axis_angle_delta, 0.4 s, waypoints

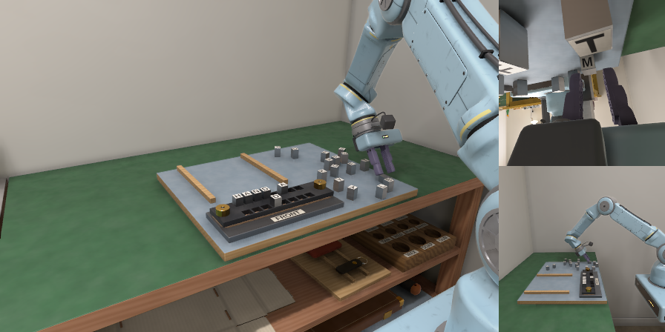R 473 -247 50, -58 6 -81, -11 -99 0, 24. Camera -37 391 363, 81 -46 -37, -50 -87 0

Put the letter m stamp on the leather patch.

position: 0.0 0.0 -1.4
